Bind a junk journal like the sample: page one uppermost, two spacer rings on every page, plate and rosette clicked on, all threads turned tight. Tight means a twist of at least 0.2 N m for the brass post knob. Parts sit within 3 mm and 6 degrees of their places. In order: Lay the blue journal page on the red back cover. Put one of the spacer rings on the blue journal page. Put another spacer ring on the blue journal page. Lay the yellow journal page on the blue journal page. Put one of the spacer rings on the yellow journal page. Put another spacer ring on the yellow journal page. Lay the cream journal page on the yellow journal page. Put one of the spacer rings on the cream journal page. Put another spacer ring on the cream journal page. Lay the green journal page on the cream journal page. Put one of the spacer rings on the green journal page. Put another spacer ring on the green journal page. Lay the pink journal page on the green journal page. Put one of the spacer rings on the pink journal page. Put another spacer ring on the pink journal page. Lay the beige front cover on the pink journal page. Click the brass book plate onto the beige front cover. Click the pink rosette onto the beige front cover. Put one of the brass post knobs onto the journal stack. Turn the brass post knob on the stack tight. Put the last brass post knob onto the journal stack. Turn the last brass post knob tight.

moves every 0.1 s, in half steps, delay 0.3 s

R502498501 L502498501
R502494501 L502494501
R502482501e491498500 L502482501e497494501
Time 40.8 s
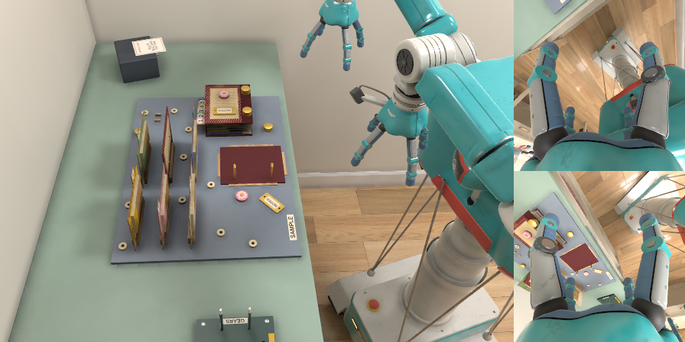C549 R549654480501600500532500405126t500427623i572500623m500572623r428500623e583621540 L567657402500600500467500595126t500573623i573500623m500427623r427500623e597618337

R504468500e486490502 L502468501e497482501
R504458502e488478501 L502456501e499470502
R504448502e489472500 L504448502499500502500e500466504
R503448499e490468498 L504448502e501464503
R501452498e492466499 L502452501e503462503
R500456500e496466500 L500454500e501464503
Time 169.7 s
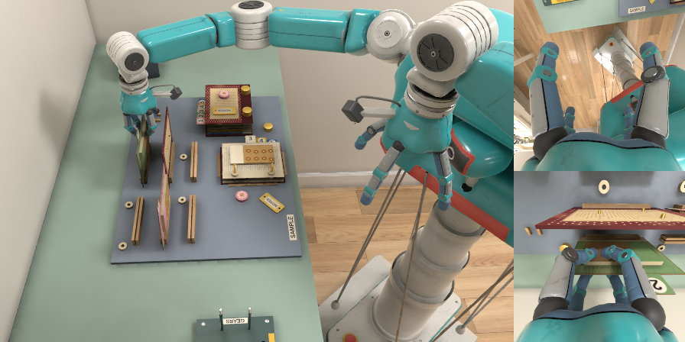C549 R437693452500600500434500425011t500488623i512500623m500512623r488500624e501642486 L553621358500600500434500575126t500573623i573500623m500427623r427500623e605587311

R503390499
R506390501499502497500e494448489
R512398503495506496500e495450491
R525434507490514489500e501472507
R541478511486522483500e512494527
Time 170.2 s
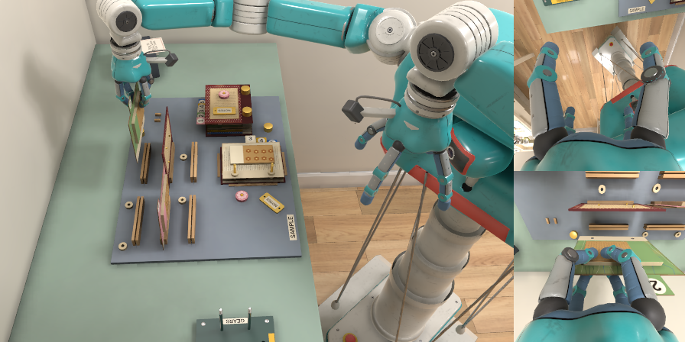C549 R437668452499600500434499425011t500488623i512500623m500512623r488500624e500632485 L553621358500600500434500575126t500573623i573500623m500427623r427500623e605587311

R548510515485526480500
R549520513482526481500
R550524511480526480500
R549526513483528479500
R546528514483528479500
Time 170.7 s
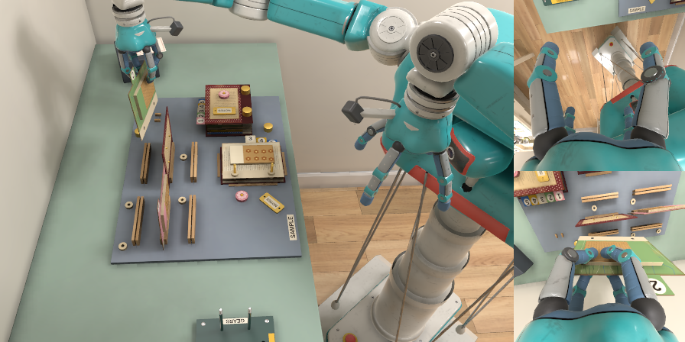C549 R445656454510599490423501436011t500488623i512500623m500512623r488500624e501626490 L553621358500600500434500575126t500573623i573500623m500427623r427500623e605588311

R546526514482526481500
R549524513482526481500
R549526513482526481500e542484549
R548526515483526479500e544482548
R548526515483526479500e547496547
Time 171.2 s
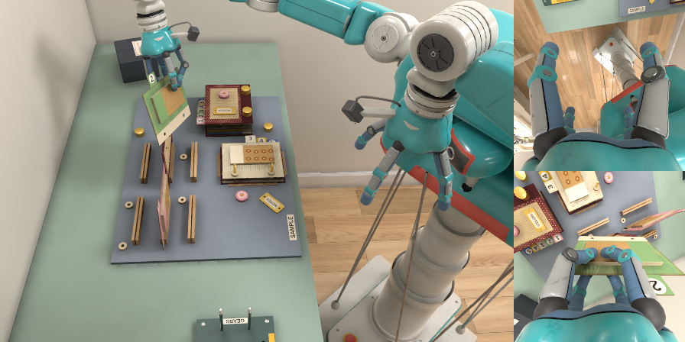C549 R459664456522593469410507456011t500488623i512500623m500512623r488500624e510628504 L553621358500600500434500575126t500573623i573500623m500427623r427500623e605587311

R550528515480528480500e549514548
R553534514481526479500
R550528515483526479500
R550528515483526479500
R553528514483526479500
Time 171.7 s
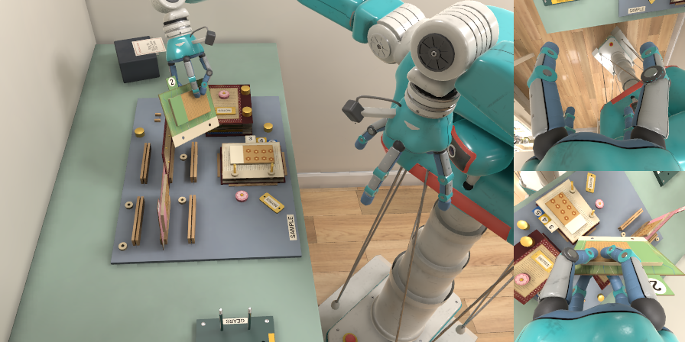C549 R472671458528581448404519477011t500488623i512500623m500512623r488500624e523626517 L553621358500600500434500575126t500573623i573500623m500427623r427500623e605587311

R551528514483526479500i486499493m500488493r515499492
R549528513482526481500
R552528512482526481500
R552528512483526479500
R552528512483526479500
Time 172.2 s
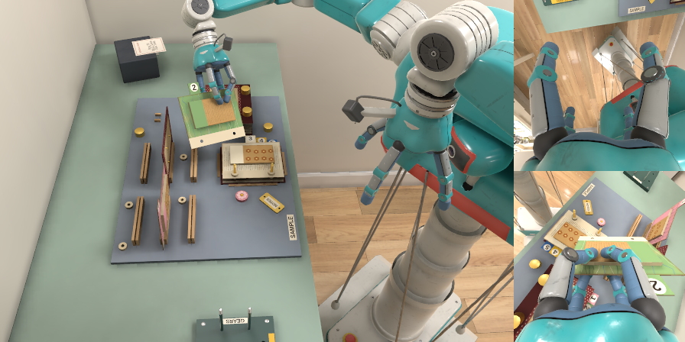C549 R485679461527565429406535496011t500488623i512500623m500512623r488500624e538638527 L553621358500600500434500575126t500573623i573500623m500427623r427500623e605587311

R552528512482526481500
R552528512482526481500i486499493r515499492
R550528511485526480500i486499493r515499492e578540506
R546526509484524482500i486499493r515499492e577546499
R538520508487518485500i486499493r515499492e564542493
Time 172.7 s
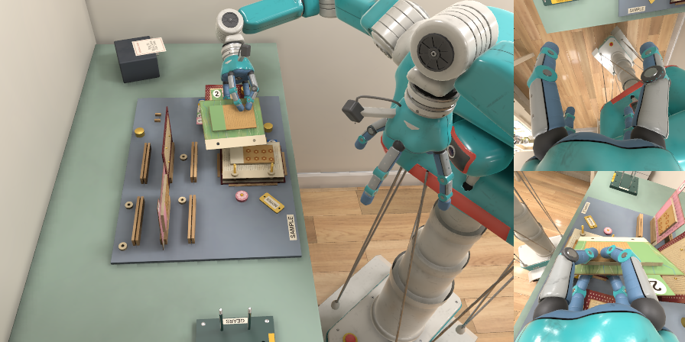C549 R499686463518548414415552511011t500488623i512500623m500512623r488500624e557649533 L553621358500600500434500575126t500573623i573500623m500427623r427500623e605587311

R528512506491512490500i486499493r515499492e547530492
R514506502495506496500i486499493r515499492
Ri486498493m500488494r515498492
R500498500500500500500i486498493r515498492
Ri486498492r515498492
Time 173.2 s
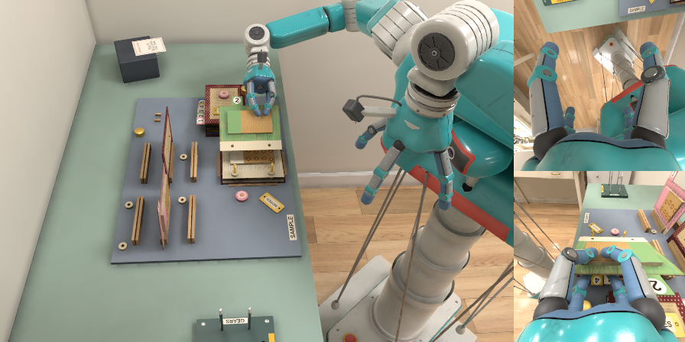C549 R509692465507534406427566519011t500488623i512500624m500512623r488500624e575659532 L553621358500600500434500575126t500573623i573500623m500427623r427500623e605587311

R501498498i486498492r515498492
R503500484i486498492r515498492
R504504467497500501500i486498493r515498492
R503504458496500500500i486498493r515498492
R504504456496500500500i486498493r515498492
R504508467i486498492r515498492
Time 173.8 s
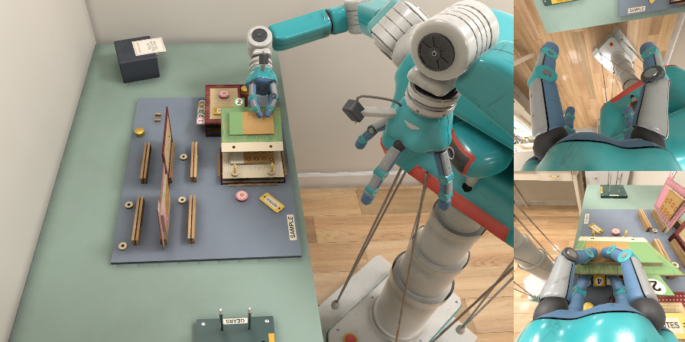C549 R510693463506534406428566519011t500488623i512500623m500512623r488500624e576661532 L553621358500600500434500575126t500573623i573500623m500427623r427500623e605587311

R503512479i486498492r515498492
R501512492499500502500i486498492r515498492
R501514498i486498493r515498492
R501514498i486498493r515498492
R501512498i486498493r515498492
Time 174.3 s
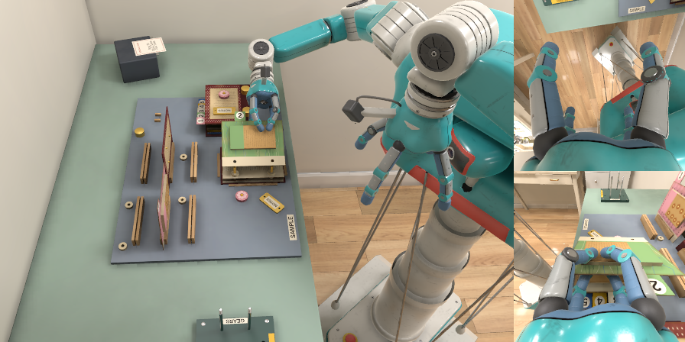C549 R511695454506531405428567517011t500488623i512500623m500512623r488500624e574664530 L553621358500600500434500575126t500573623i573500623m500427623r427500623e605587311

R501506498i486498492r515498492
Ri486498492r515498492
Ri486498492r515498492
Ri486498493r515498492
R500498500i487498493m500489494r514498493
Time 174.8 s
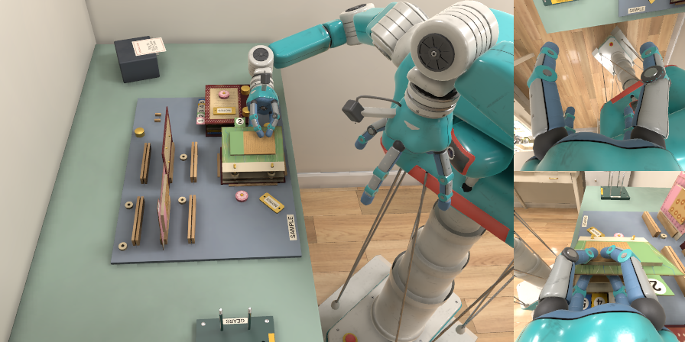C549 R511699453506531405427566517011t500488623i512500623m500512623r488500624e574667529 L553621358500600500434500575126t500573623i573500623m500427623r427500623e605587311

R500502500504500500500t500507496i489498494m500491495r512498493
R501504498509500500500t500506497i490498495m500492496r511498494
R502506496509500500500i491498495m500493496r510498495
R502506496508500501500t500505498i491498496m500493497r510498496
Ri492498496r509498496
Ri492498496m500494497r509498495
Ri492498496r509498495
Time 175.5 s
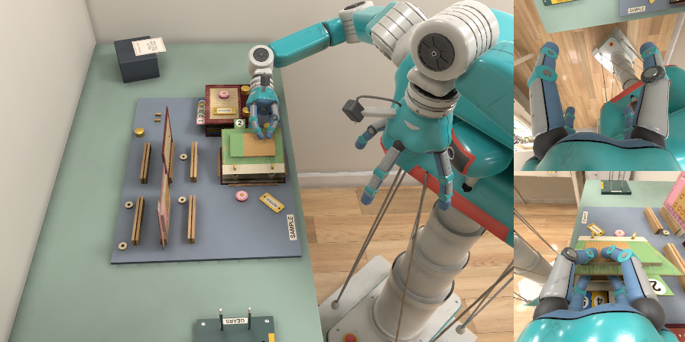C549 R511700453506535407427565520012t500488623i512500623m500513623r488500624e573665530 L553621358500600500434500575126t500573623i573500623m500427623r427500623e605587311

Ri492498497r509498496
Rt500503498i494499497m500496498r507499497
Rt500501499i498500499m500498499r502500499
Rt500499500i501500500m500501500r499500500
Rt500498500i502500500m500502500r498500500
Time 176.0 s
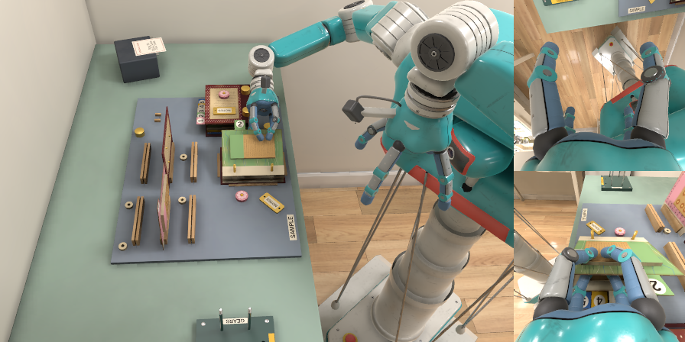C549 R511701453506537407427565522012t500487623i512500624m500513623r488500624e573665530 L553621358500600500434500575126t500573623i573500623m500427623r427500623e605587311

Rt500497500i503500500m500503500r497500500
Rt500496500i504500500m500504500r496500500
Rt500488500i513500499m500513500r486500499
Rr488500499
Rm500509500
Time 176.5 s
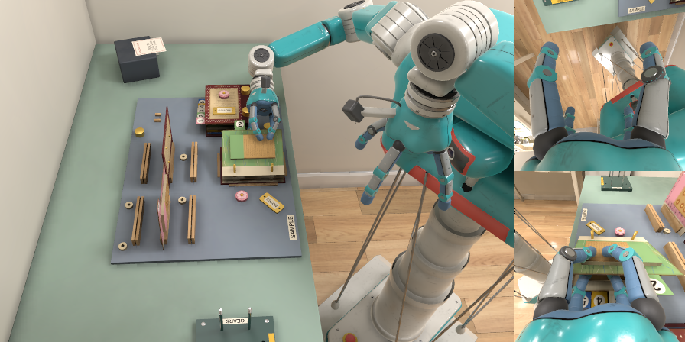C549 R511701453506537407427565522018t500484623i515500624m500516623r485500624e573665530 L553621358500600500434500575126t500573623i573500623m500427623r427500623e605587311

Ri504500500r496500500
Rr499500500
R499498502507500499500
R499500502515500500500
R501502503522500501500
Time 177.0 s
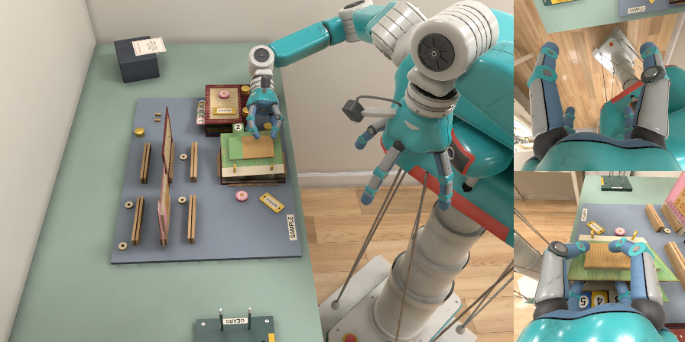C549 R511701453506537407427565522041t500473623i526500623m500528623r473500623e573665530 L553621358500600500434500575126t500573623i573500623m500427623r427500623e605587311

R501502503523500502500
R498502504523500502500
R498502504523500502500
R501502503523500502500
R501502503523500502500
